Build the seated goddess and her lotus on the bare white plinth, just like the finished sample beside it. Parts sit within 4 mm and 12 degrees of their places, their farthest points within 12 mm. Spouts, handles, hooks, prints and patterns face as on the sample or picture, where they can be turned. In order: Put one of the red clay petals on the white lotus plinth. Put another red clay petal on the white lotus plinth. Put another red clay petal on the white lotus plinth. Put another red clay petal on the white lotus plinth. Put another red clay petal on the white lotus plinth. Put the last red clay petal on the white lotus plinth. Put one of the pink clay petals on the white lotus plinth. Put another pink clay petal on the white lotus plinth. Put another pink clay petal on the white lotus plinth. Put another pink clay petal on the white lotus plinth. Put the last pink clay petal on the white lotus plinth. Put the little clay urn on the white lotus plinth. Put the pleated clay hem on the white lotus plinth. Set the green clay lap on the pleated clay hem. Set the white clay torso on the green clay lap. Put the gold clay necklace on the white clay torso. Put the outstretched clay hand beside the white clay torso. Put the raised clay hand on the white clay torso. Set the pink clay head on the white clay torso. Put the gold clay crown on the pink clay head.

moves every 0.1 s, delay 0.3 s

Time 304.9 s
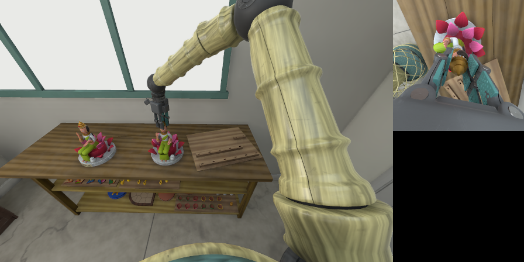C538 R450616419496600503551499586031e535497354 E481538

hold
hold
hold
hold
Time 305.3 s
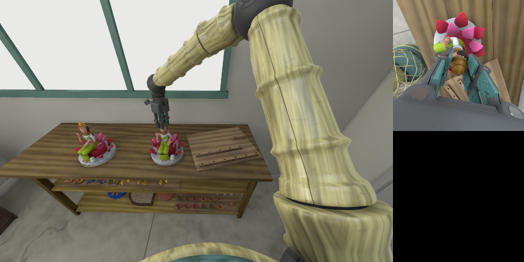C538 R450616419496600503551499586031e535497353 E481538

hold
hold
R499502499
R499503499500501501500
R500506499
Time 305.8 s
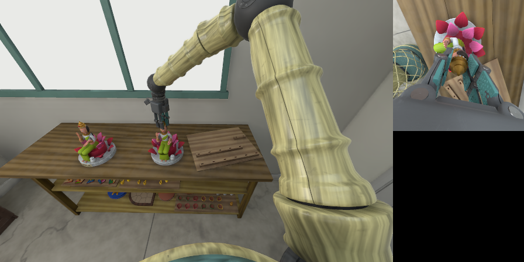C538 R450616419496600503551500586031e535497354 E481538

R500508500
R499510500
R499512500
R499515499
